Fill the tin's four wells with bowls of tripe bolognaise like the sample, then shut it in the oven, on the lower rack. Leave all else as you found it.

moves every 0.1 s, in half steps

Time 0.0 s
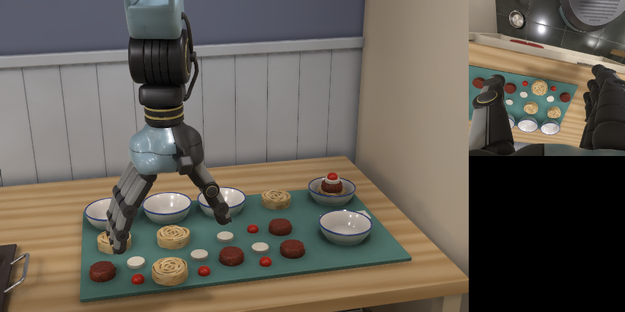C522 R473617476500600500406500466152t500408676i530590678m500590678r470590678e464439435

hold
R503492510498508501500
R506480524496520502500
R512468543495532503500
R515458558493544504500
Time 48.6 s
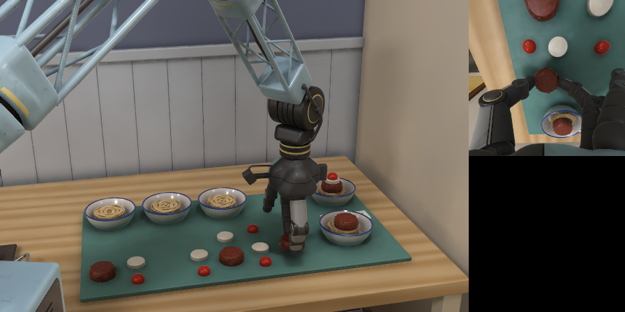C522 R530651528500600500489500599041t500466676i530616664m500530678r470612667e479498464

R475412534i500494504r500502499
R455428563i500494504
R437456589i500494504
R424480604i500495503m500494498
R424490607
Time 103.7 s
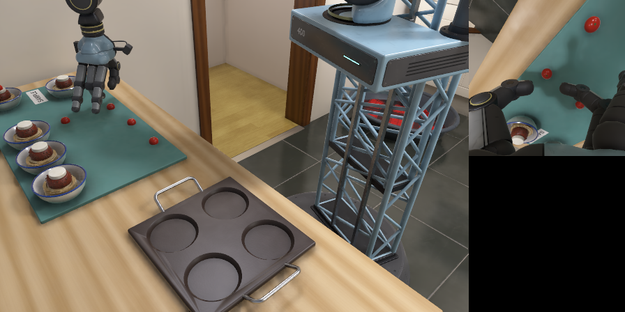C536 R404631510500600500482500402043t500465657i530624657m500532660r470623659e475471512

hold
hold
R500504500t500502500r500502498
R500530500t500505500m500496500
R498558500t500502500m500498499
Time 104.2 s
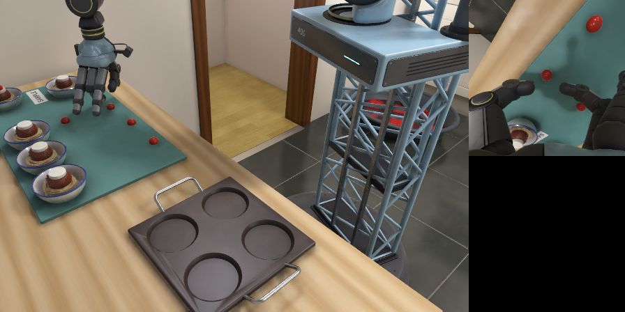C536 R404633510500600500482500402041t500467657i530624657m500532660r470622659e474472512

R498568498t500503499i500498502m500495498r500501499
R498554498t500502500i500501500m500498500r500503497
R500530498t500501500i500500501m500498500r500503497
Rt500503499i500495504m500495499r500500499e494506492
Rt500501501i500499500m500499501r500503497
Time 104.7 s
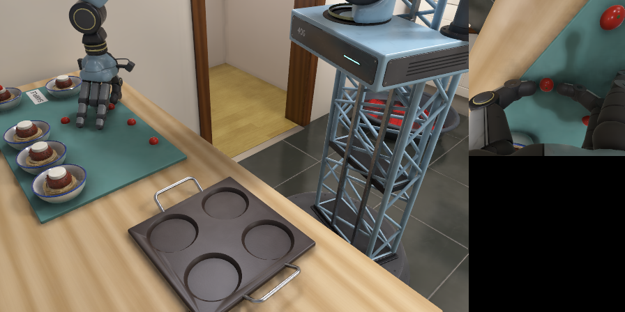C536 R403644510500600500481500402033t500470657i530623659m500527659r470621660e469480512

Rt500501500i500501499m500497500r500502498
Rt500504499i500499500m500494498r500499501
R502504500t500505499i500495504m500492497r500495504
R502502500t500504500i500492506m500495499r500492506
R502500502t500503500i500492507r500491507
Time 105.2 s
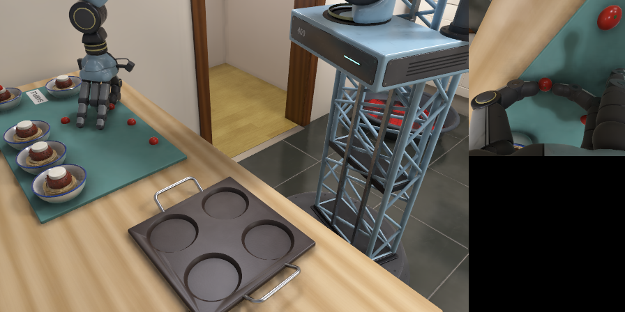C536 R403644509500600498482498402021t500475656i530617663m500519657r470618663e470480512

Rt500503500i500492506m500499501r500492506
Ri500493505r500493505
Rt500502500m500498500
Ri500495504m500499501r500495503
Rt500502500i500496503m500498500r500497502
Ri500497502
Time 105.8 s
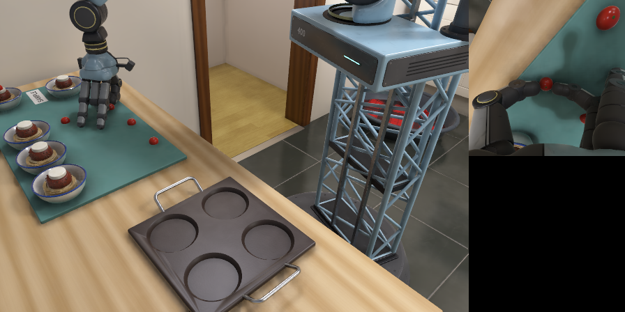C536 R403643509499600497482497402018t500477657i530614666m500518659r470613667e470479513

Rt500503500m500497499r500499501
Ri500498501
hold
R502496502
R502478500m500496499
R500446496
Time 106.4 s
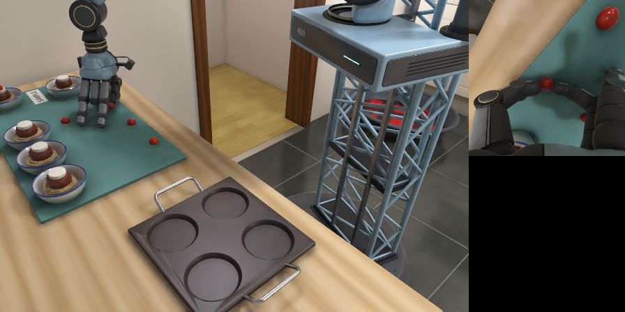C536 R403642510500600498481498402017t500478657i530611668m500518659r470614666e471478513

R498410490
R492390472502502500500
R484390448502506500500
R474416412502512498500
R464454384500518498500
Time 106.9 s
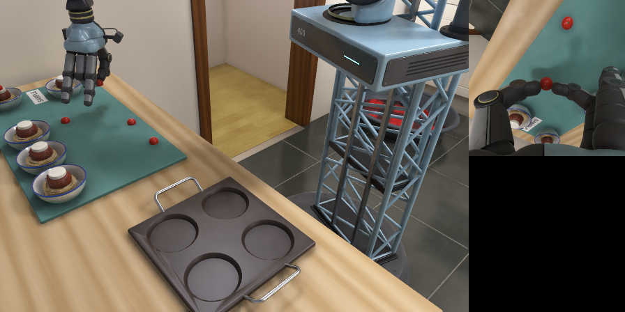C536 R400618500499600500477500403017t500478657i530607671m500518659r470612667e479464504

R460484366500522498500
R458496362500522498500
R458496360500520500500
R458500360500520500500
R458502364500520500500
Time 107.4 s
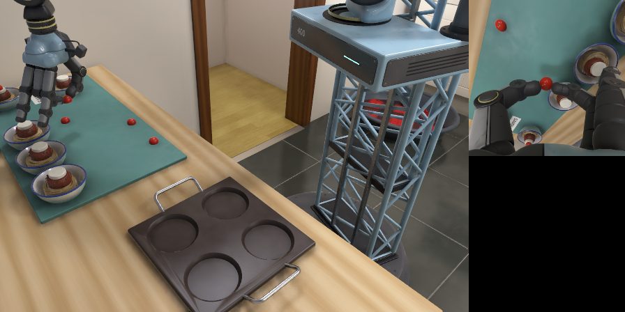C536 R390616465500600500460500408017t500478657i530607671m500518659r470612667e474469483

R460504366500522500500
R464504382500520502500
R472506404500516502500
R482506438500512502500
R492504472
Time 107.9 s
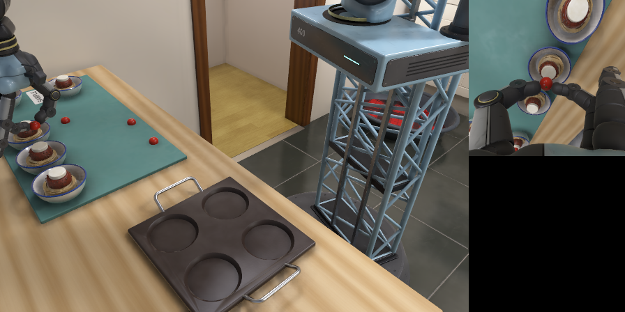C536 R382617438500600501446501416017t500478657i530607671m500518659r470612667e470478465

hold
hold
hold
R500530500
R500558500
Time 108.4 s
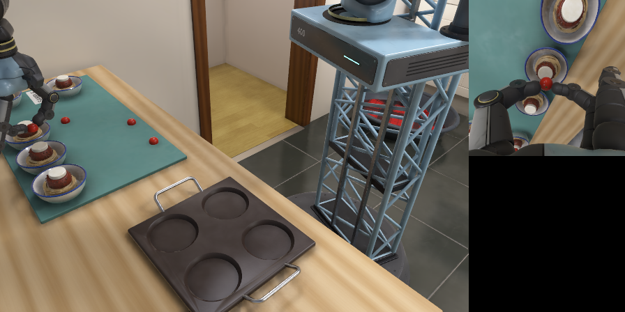C536 R382618438500600500445500416017t500478657i530607671m500518659r470612667e470479465

R500570502
R498552500
R500526500
hold
hold
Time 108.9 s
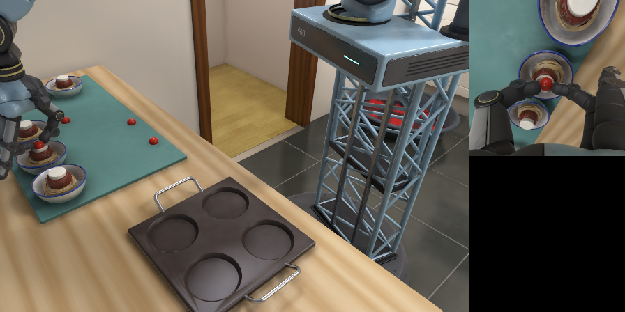C536 R382630438500600500445500416016t500478657i530607671m500518659r470612667e466485464

hold
hold
hold
Ri500504498m500497499
R500498502t500501500i500501499m500499500
Rt500499500i500499500m500501500
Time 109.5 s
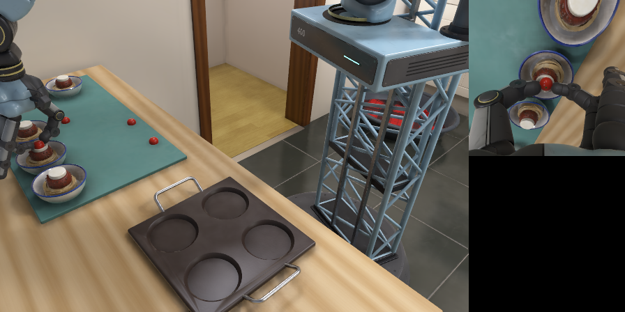C536 R382629438500600500445500416017t500478658i530607670m500518659r470612667e466485464

R502492500i500497502
R506472500t500498500i500497503m500502500
R514452504500502500500t500498500i500499501m500503500r500502499
R548450518500510500500t500495500i500511492m500506500r500507495
R584462532500516498500t500494500i500509494m500507500r500509492
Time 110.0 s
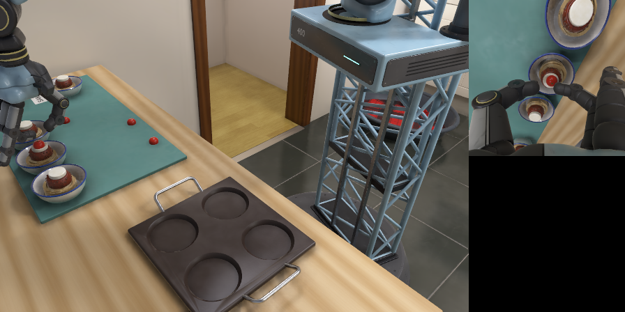C536 R388621440500600500442500419025t500474658i530609670m500523659r470615665e470478465

R612478542500518498500i500514490r500509492
R618488546500518500500i500508494m500503501r500507494
R622498546500520500500i500505496
R620502546500520498500i500505496
R620514544500520498500i500505495r500501499
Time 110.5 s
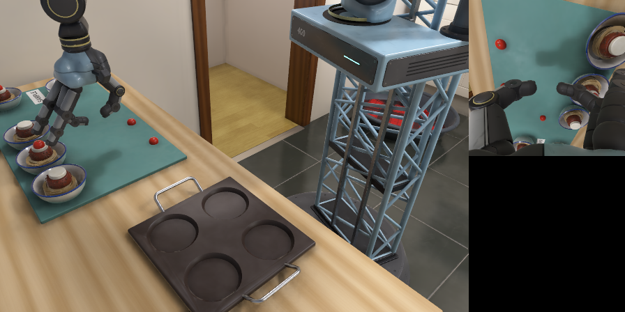C536 R418620452499600500429499429033t500470657i530620661m500527660r470624658e484459469

R616526544500522498500i500505495
R610538540500522498500i500505496
R600544538502518498500i500505496
R580544530502514498500
R558538520500512498500i500503497
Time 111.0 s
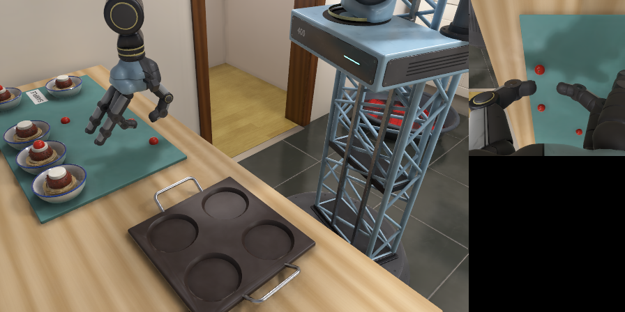C536 R442629461499600500419499442033t500470658i530623658m500527660r470625657e489454470

R532524512
hold
hold
hold
hold
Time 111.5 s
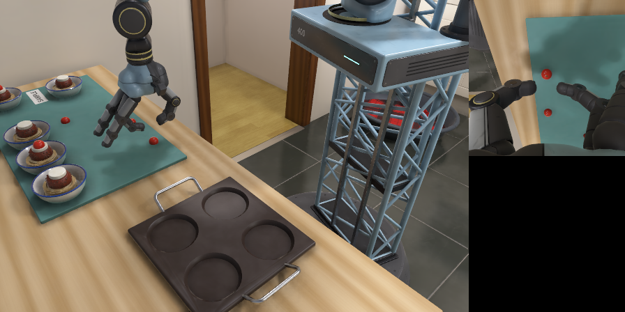C536 R445631462500600500418500443033t500470658i530624657m500527660r470625657e488455470

R498530500
R498560500
R500572500
R500554500
R502528500
